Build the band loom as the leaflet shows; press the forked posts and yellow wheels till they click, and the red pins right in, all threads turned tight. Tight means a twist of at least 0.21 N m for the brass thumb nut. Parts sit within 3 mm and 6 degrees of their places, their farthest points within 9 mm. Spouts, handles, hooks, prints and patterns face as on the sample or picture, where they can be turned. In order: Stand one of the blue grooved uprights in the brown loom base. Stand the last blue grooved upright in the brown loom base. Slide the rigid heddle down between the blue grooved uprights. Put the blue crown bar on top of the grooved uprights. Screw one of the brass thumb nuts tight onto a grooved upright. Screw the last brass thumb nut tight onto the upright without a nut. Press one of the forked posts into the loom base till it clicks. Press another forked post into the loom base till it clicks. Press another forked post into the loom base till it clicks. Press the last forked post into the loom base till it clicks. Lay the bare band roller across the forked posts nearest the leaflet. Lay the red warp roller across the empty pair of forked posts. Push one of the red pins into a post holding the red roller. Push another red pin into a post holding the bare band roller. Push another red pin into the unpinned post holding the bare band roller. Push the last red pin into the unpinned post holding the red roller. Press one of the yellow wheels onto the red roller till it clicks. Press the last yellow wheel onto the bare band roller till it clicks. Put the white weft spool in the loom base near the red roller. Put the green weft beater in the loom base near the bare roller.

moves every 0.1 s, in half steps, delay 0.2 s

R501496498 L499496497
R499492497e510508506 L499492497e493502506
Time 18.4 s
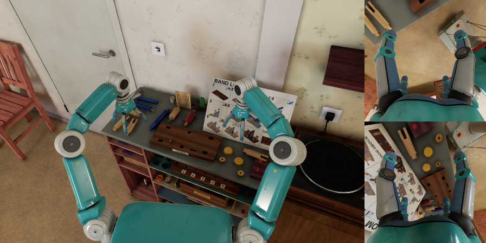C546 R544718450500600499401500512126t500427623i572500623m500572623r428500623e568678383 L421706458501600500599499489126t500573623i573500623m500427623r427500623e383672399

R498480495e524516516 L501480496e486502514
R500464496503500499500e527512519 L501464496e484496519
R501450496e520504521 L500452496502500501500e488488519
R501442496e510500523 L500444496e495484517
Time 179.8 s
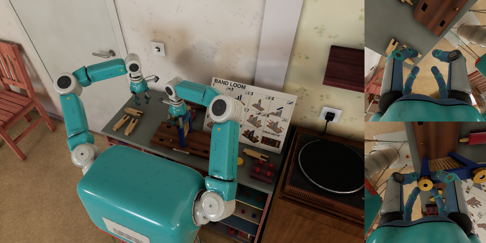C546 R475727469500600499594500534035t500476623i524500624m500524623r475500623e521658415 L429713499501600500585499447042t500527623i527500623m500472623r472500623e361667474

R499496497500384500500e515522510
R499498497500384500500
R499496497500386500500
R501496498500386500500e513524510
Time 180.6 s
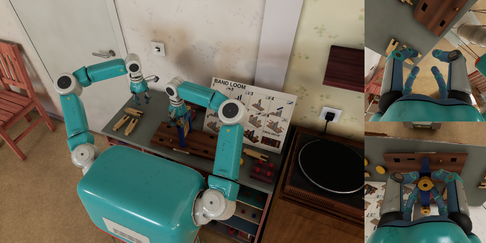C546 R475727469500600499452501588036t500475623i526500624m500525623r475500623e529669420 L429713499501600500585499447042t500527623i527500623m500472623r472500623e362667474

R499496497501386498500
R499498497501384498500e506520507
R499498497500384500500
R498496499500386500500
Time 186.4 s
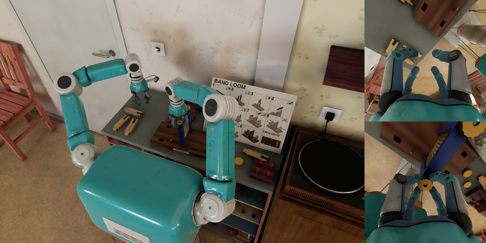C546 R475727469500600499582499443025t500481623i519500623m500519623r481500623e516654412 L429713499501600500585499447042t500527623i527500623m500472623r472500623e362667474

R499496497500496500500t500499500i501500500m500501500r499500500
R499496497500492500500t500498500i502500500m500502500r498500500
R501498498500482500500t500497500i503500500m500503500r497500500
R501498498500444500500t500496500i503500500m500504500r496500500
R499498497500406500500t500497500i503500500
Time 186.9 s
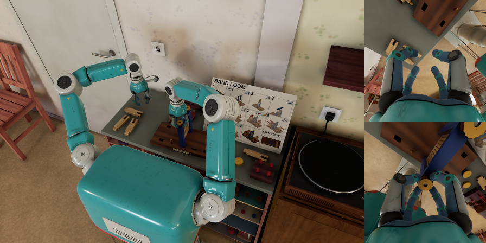C546 R475727469500600499584499446028t500479623i521500623m500521623r480500623e516654412 L429713499501600500585499447042t500527623i527500623m500472623r472500623e362667474

R501496498502390501500e525520512
R500496500502386501500t500499500
R498496499500386500500i501500500r499500500
R500498500500386500500e518526514
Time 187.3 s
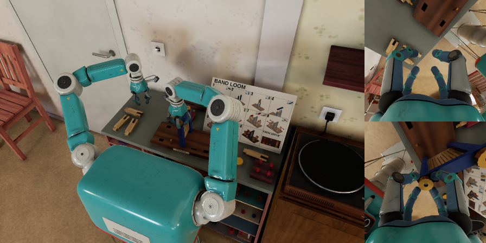C546 R475727469500600499600500502035t500476623i524500623m500524623r476500623e521657414 L429713499501600500585499447042t500527623i527500623m500472623r472500623e361667474

R502498501500384500500
R499496497500384500500
R499496497500386500500e513522510
R501498498501386498500
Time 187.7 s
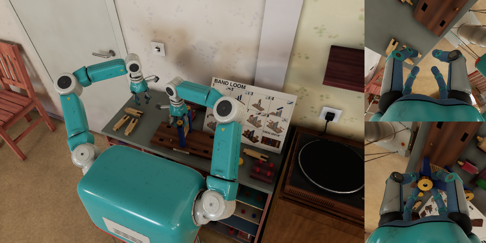C546 R475727469500600499563501578036t500475623i525500623m500525623r475500623e525663417 L429713499501600500585499447042t500527623i527500623m500472623r472500623e362667474

R498498499501384498500
R498498499500384500500e511524511
R501498498500386500500
R499496497500386500500
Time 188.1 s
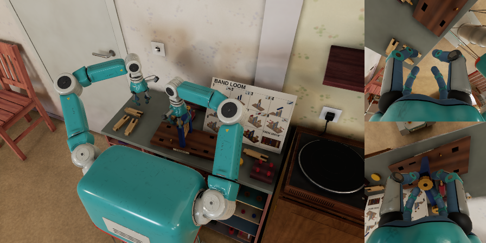C546 R475727469501600499482501598036t500475623i525500623m500525623r475500623e528669420 L429713499501600500585499447042t500527623i527500623m500472623r472500623e362667474

R499496497500384500500e505520509
R500498500500384500500
R501498498500386500500
R499498497501386498500e504518506
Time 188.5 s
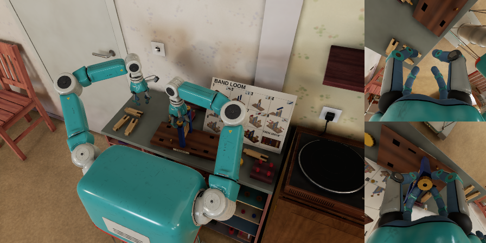C546 R475727469500600499413500550036t500475623i525500623m500525623r475500623e530674422 L429713499501600500585499447042t500527623i527500623m500472623r472500623e361667474

R499496497501384498500
R499496497500384500500
R498498499500386500500e502516505
R498498499500386500500
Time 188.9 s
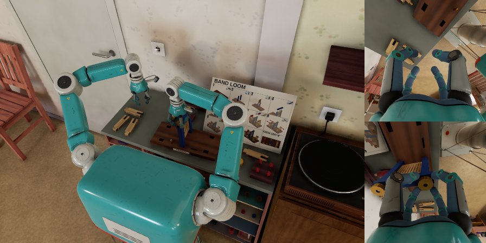C546 R475727469501600499406500466036t500475623i525500623m500525623r475500623e531678423 L429713499501600500585499447042t500527623i527500623m500472623r472500623e362667474

R498496499500384500500
R501498498500384500500e503514503
R501498498501386498500
R499496497501386498500
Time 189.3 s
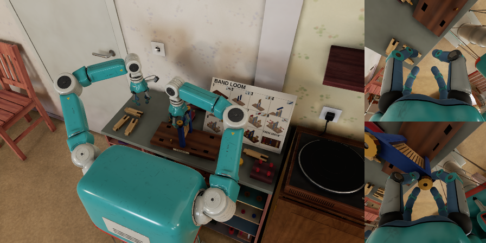C546 R475727469500600499454499411036t500475623i525500623m500525623r475500623e532682425 L429713499501600500585499447042t500527623i527500623m500472623r472500623e362667474

R499496497500384500500
R501498498500392500500e504510501
R499498497500434500500
R499496497500476500500
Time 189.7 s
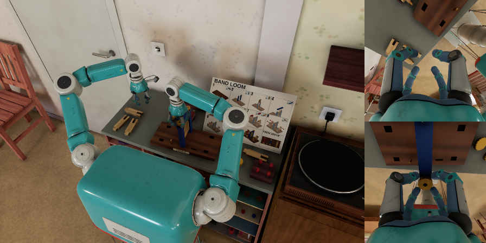C546 R475727469500600499548499412036t500475623i525500623m500525623r475500623e532686426 L429713499501600500585499447042t500527623i527500623m500472623r472500623e362667474

R498498499
hold
Rt500504500i495500500m500496500r503500500
Rm500495500r504500500
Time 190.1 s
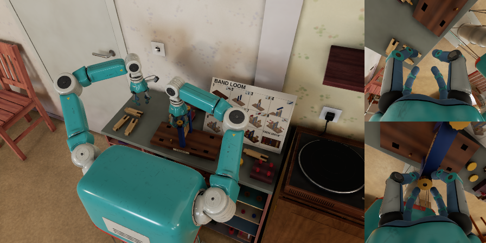C546 R475727469500600499572499430036t500475623i525500623m500525623r475500623e532686426 L429713499501600500585499447042t500527623i527500623m500472623r472500623e361667474

R499496497500504500500t500504500i494500500m500495500r504500500
R499496497500508500500t500504500i494500500m500495500r504500500
R499498497502518501500t500504500i495500500m500495500r504500500
R499498497502556501500t500501500i498500499m500499499r501500500
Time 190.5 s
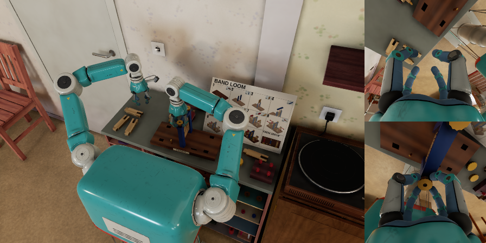C546 R475727469500600499571499429029t500479623i521500623m500521623r478500623e532686426 L429713499501600500585499447042t500527623i527500623m500472623r472500623e362667474

R501498498500594500500t500503499i493500497m500493497r505500498
R499498497500610500500t500506497i488500494m500489495r510500496e497484497
R499498497500614500500t500509496i485500493m500486494r513500494
R499496497500616500500t500506497i490500495m500491496r509500496
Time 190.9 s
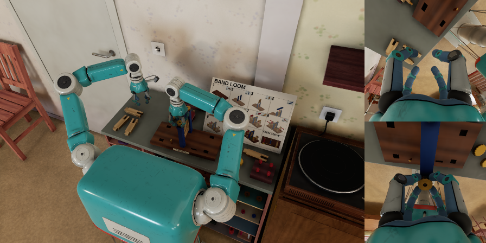C546 R475727469500600500547500412027t500480624i520500624m500520624r479500623e532685426 L429713499501600500585499447042t500527623i527500623m500472623r472500623e362667474

R500496500500616500500e498482495
R498496499500616500500
R499496497500616500500
R499496497500616500500e499480491
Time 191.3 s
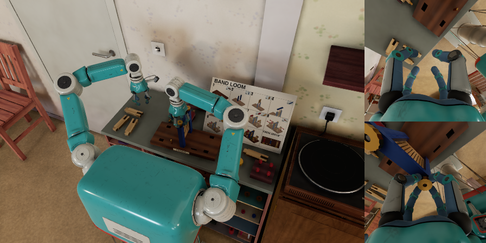C546 R475727469501600499454500411025t500481623i518500623m500519623r480500623e532682425 L429713499501600500585499447042t500527623i527500623m500472623r472500623e361667474

R499496497502616501500
R499496497502616501500
R499496497500616500500e494480493
R499496497500616500500
